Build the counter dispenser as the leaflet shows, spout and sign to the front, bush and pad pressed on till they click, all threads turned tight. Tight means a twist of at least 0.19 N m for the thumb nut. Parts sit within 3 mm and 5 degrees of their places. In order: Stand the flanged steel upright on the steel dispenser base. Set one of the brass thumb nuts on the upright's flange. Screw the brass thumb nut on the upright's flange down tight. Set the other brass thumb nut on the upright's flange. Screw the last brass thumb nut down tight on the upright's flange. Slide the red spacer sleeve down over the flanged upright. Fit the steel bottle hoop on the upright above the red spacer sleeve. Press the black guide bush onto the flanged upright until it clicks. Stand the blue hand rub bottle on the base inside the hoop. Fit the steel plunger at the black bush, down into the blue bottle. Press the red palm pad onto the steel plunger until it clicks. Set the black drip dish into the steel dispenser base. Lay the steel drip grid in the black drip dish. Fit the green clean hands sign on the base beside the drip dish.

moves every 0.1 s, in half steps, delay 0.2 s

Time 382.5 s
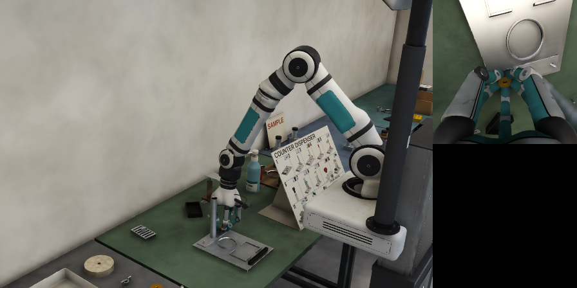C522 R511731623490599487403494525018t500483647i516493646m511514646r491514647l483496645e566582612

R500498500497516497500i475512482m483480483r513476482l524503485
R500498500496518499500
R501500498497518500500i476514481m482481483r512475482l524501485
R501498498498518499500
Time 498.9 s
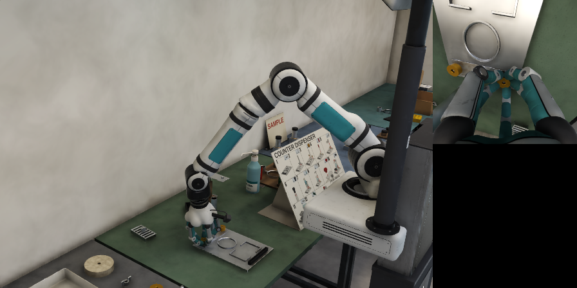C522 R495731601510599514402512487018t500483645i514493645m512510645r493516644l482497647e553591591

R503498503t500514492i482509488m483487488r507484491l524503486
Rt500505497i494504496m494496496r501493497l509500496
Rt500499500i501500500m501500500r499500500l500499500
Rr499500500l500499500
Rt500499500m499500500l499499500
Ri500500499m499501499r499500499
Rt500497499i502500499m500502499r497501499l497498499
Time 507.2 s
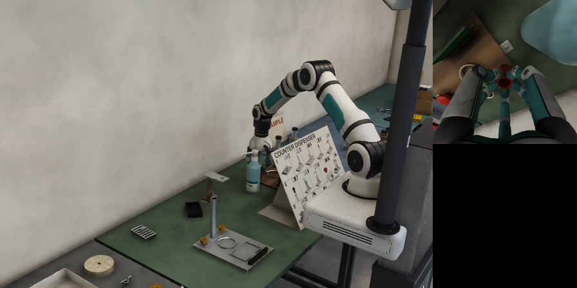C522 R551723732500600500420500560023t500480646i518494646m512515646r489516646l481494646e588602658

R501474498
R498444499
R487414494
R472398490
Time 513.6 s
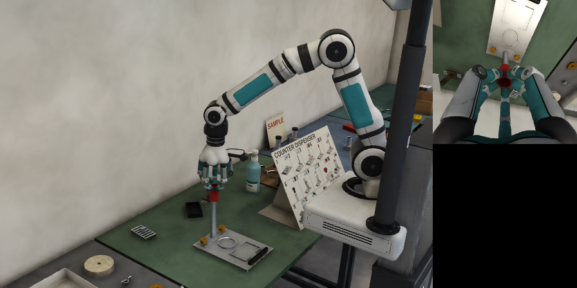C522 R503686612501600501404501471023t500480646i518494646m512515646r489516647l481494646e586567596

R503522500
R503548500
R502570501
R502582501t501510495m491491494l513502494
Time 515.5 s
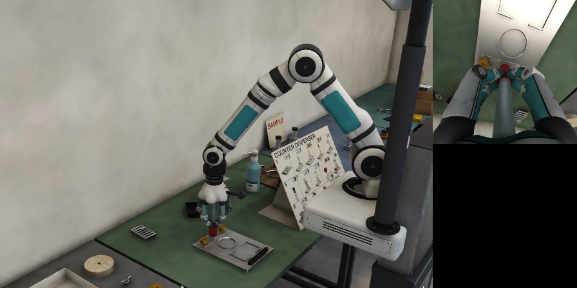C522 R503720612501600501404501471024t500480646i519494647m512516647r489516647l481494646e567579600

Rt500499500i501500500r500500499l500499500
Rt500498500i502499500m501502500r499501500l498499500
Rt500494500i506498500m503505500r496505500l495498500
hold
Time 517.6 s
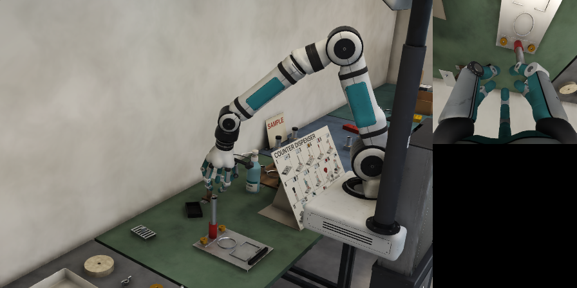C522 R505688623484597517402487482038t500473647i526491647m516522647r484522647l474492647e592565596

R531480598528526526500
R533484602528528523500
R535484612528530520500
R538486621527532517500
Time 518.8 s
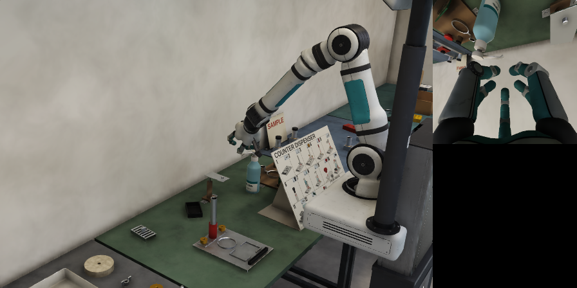C522 R530680697485570570418451531038t500473647i526491647m516522647r484522647l474492647e597565607

R549524607477532507500
R545526594474528507500
R543530584471526507500
R540534574468526508500
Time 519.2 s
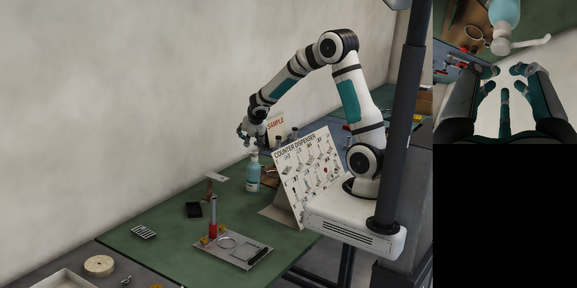C522 R541685721497579561431454556038t500473647i526491647m516522647r484522647l474492647e594570621

R535538567468524508500
R535544565465524508500
R538558564457528509500
R538572562451530509500
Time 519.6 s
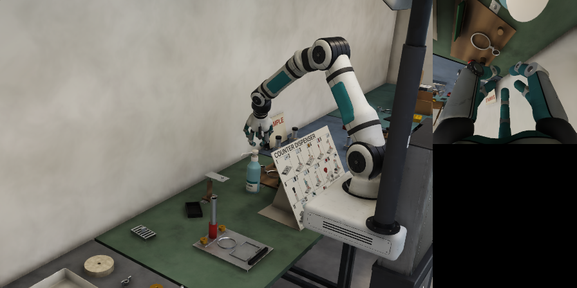C522 R549692737502591541446467577038t500473647i526491647m516522647r484522647l474492647e592578636

R529586550454528509500
R520590532462524508500
R510576516478516505500
R505552507493508502500
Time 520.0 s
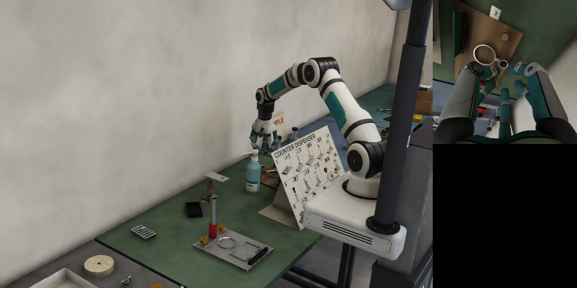C522 R556709748501600507465494593038t500473647i526491647m516522647r484522647l474492647e591599657

R501524498
hold
R501500498500500500500
hold
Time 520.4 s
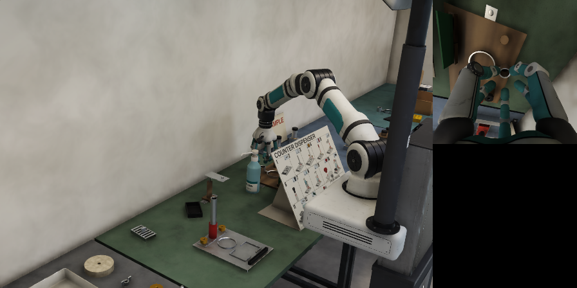C522 R557718749500600500470500596038t500473647i526491647m516522647r484522647l474492647e591610664

hold
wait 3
R500498497
hold
hold
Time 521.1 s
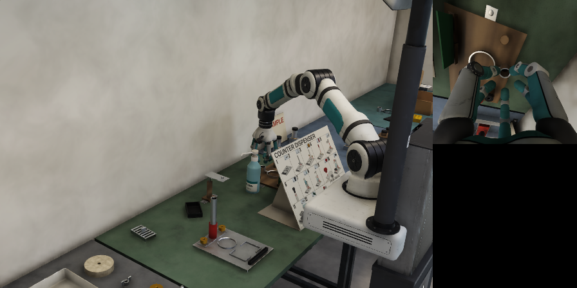C522 R557718749500600500470500596038t500473647i526491647m516522647r484522647l474492647e591611664

R501504498
R502518501500498500500
R502532507500496500500
R502542507500496500500
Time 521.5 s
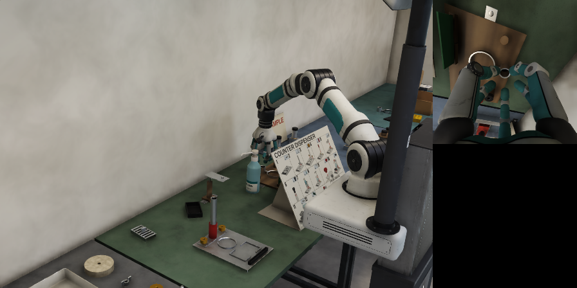C522 R557718749500600500470500596038t500473647i526491647m516522647r484522647l474492647e591610664

R502542504502496501500
R502538501
R501530498
R501516498
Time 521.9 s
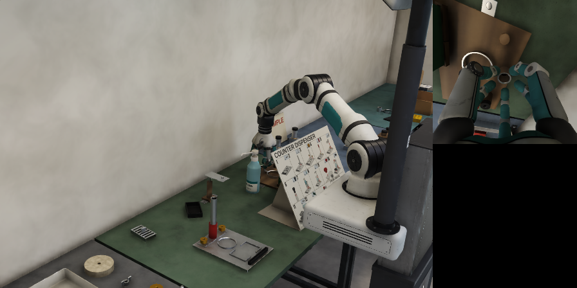C522 R557726750500600500468500595038t500473647i526491647m516522647r484522647l474492647e590616667

hold
hold
Rt500502500i498501500m498498500r501498500l502500500
Rt500505500i495502500m496495500r503496500l505501500
Rt500505500i495502500r503496500
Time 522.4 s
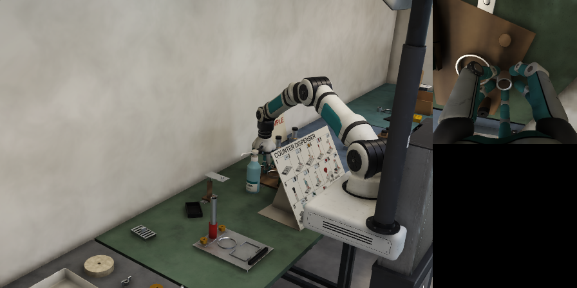C522 R557730750500600500467500595038t500473647i526491647m516522647r484522647l474492647e590618667

Rt500505500i495502500m496495500r503496500l505502500
Rt500505500i494502500m496495500r503495500l505502500
Rt500505500i494502500m496495500r503495500l501500500
Rt500500499i494502499m499499498r500499499l500500499
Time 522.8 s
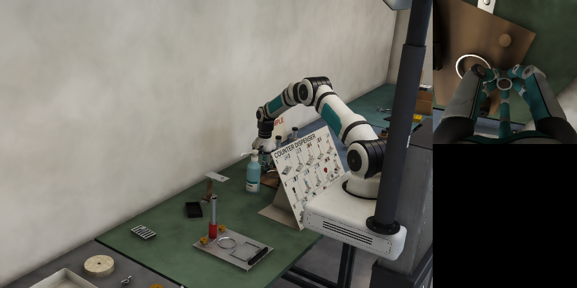C522 R557730750500600500467499595027t500478647i520493647m512517648r487518647l479493647e590618667

Rt500509495i488504493m491488492r508489493l514505493
Rt500518490i478507485m485479484r515480485l525509485
Ri478507485m485479485r516480485l526508485
Rt500517491m485480485
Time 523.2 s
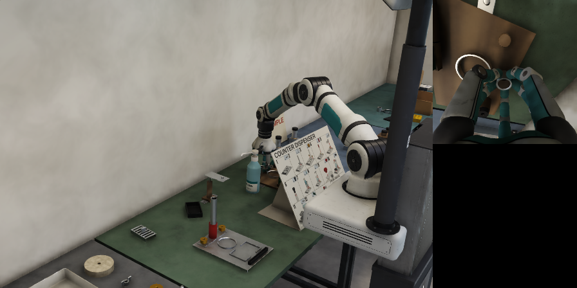C522 R557730750500600500467500595024t500480646i517494647m511515647r488516647l479493647e590618667

Ri478507485m484480484r516480484l525507484
Rt500517490r516479484l526507484
Ri477507485m483479484
Rt500518490i477508484m483479483r516478483l527508483
R501494498t500519489i476508483m483478482r517478482l528508482
R500472497i475508483m482478482r517477482
R499442494i475508482m482478481r518477481l529508481
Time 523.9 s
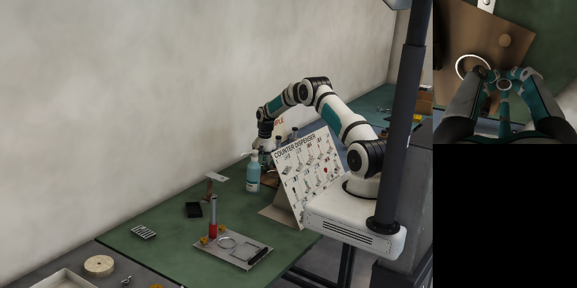C522 R557730750500600501467499595022t500481646i517495646m511514647r488516647l480494647e590618667

R495412481t500520488l530508480
R489392466t500521487i473509480m481476479r519475479l531509479
R482386446t500522486i472509479m480475478r520474477l533509477
R479392431
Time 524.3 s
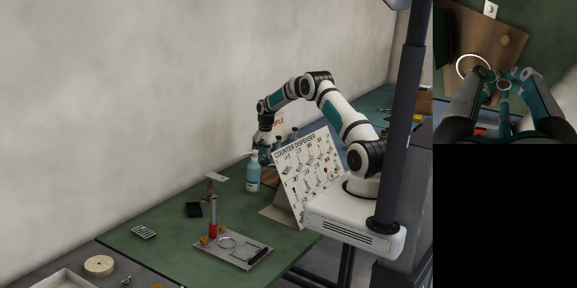C522 R557719749500600501467499595022t500481646i516495646m511514647r488516647l480494647e591610664

R475400417
R469408408501500498500
R466420400
R462430394501502498500
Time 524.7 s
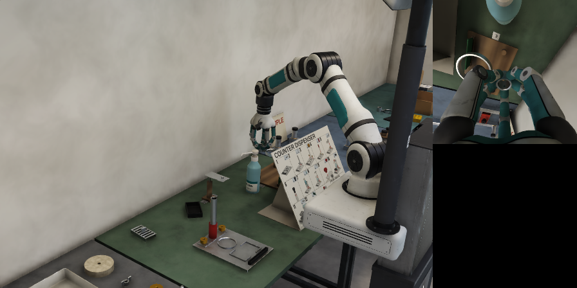C522 R552696735500600501467499595022t500481646i516495646m511514647r488516646l480494647e592591651

R460440390501502498500
R459448386501500498500
R457456382501500498500
R456464379501500498500
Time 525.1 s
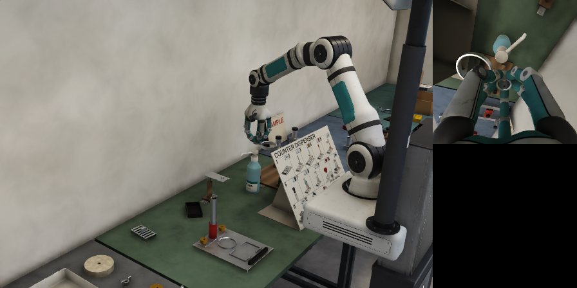C522 R544681713501600504468497595022t500481646i516495646m510514646r488516646l480494647e593576633

R455472378504500498500
R455480378
R453488377501502498500
R452494378501502498500t499522486m479476478r521474477
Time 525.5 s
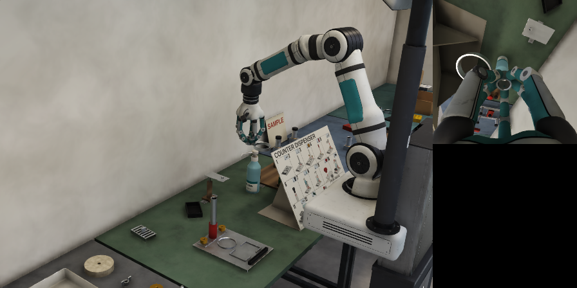C522 R534672688502600507468494595022t500481646i516495646m510514646r488516646l480494647e596567616

R452500378503500500500
R452506378503500500500
R452512378
R452518378501502498500
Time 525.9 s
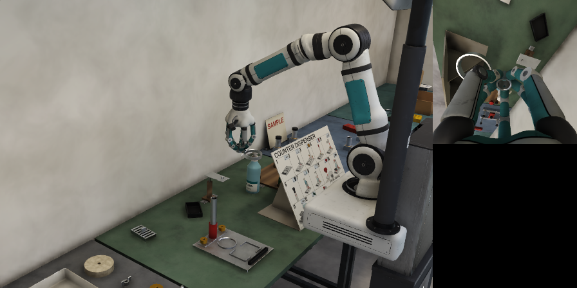C522 R524671661503600509469492595022t500481646i516495646m510515647r488516646l480494647e598564605

R451524380503502500500
R451532383503500500500
R456536389501500498500
R458536399501500498500
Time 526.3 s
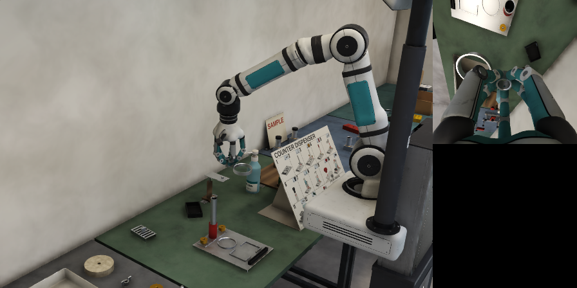C522 R513674635504599512470489595022t500481646i516495646m510515647r488516646l480494647e595564599

R468534422503500500500
R477530445
R490528471500502500500
R498528490t499522486i472508479r522474476
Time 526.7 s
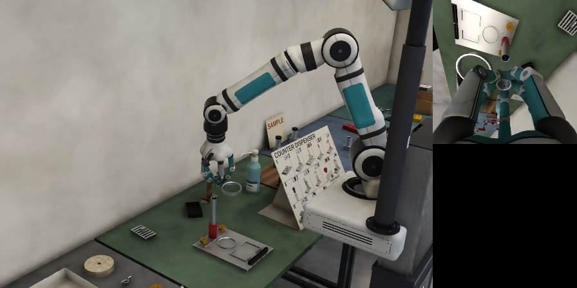C522 R504682614505599515469487594022t500481646i516495646m510515647r488516646l480494647e587566594

R502518501t499522486l533510476
R502506501t499522486
Rt499522486r522475476
Rt499522487i472508480m479476479
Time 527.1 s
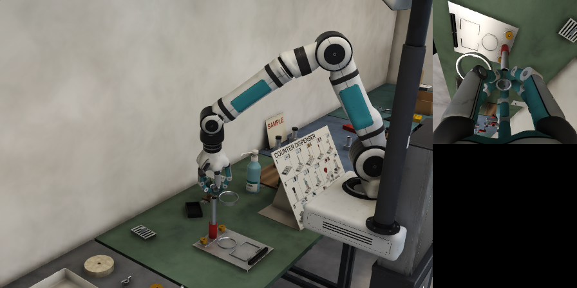C522 R502687610505599515470487595022t500481646i516495646m510515647r488516646l480494647e583568593

Rt499522487
Rt499522487
Rt499522486l533509476
Rt498522486
R503500503t498522486
Rt498522486m479477479
R503500503t498522486
Rt498522486
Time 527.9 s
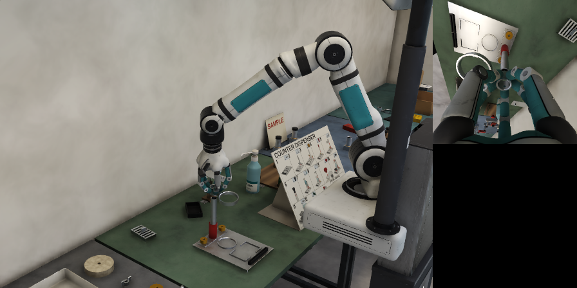C522 R502687610505599515470487595022t500481646i516495646m510515647r488516646l480494647e583568593

Rt498522486l534509476
Rt498522486
R502502501500498500500t498522486
R502508501t498522486l533509476
R502512501498498499500t498522486
R502512501t498522486
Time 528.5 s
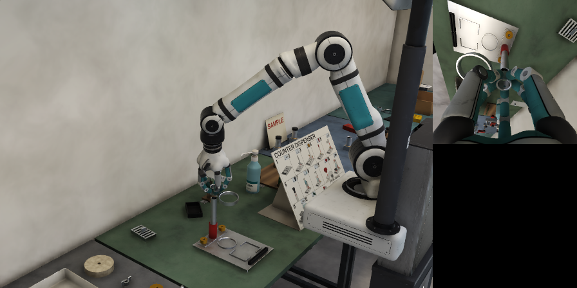C522 R502687611505599515470487594022t500481646i516495646m510515647r488516646l480494647e583568593

R500510500t498522486
R502510501498498499500t498522486l534509476
R502510501t498522486i473507480
R502508501t498522486
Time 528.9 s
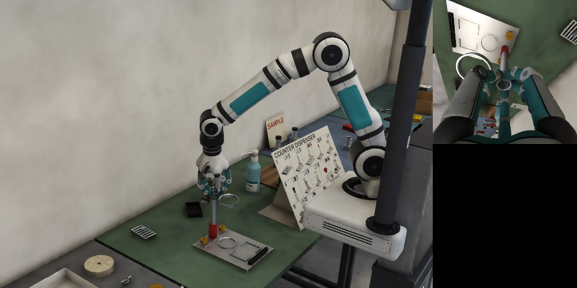C522 R502690611505599515469488594022t500481646i516495646m510515647r488516646l480494647e582569594

R502506501t498522486l533509476
R502504501t498522487
R503504503t498522487
R503502503t498522487i473507481l534509476
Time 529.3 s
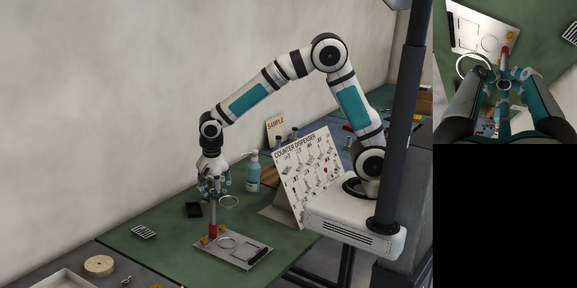C522 R502692611506599514468488594022t500481646i516495646m510515647r488516646l480494647e580570594

R503502505t498522487r522475476
Rt498522486
R503502505493500502500t498522486r523474475l533509476
R505502507486500504500t498522486
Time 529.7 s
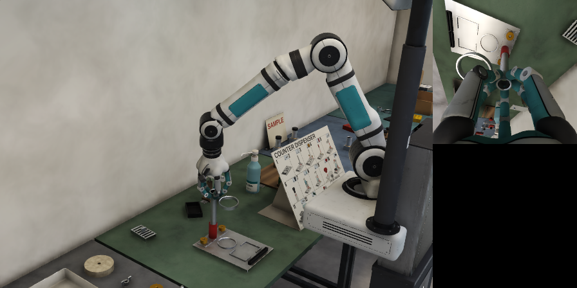C522 R502692611506599514468488594022t500481646i516494646m510515647r488516646l480494647e580570594

R505504507483500505500t498522487m479478480
R503506505485500506500t498522486i473508481l534509475
R502504504488500506500t498522486
R502502504492500504500t498522486r522475476l534509476
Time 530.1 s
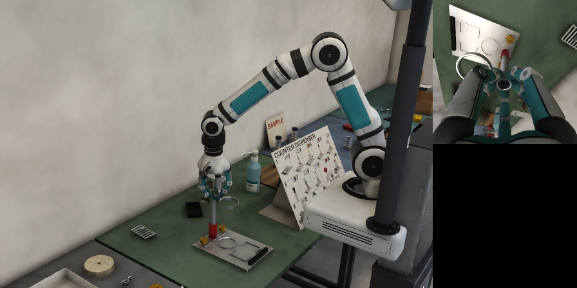C522 R503693612503600505468496595022t500481646i516494646m510515647r488516646l480494647e581569596

R502502501t498522486
Rt498522487
Rt498522486
Rt498522487
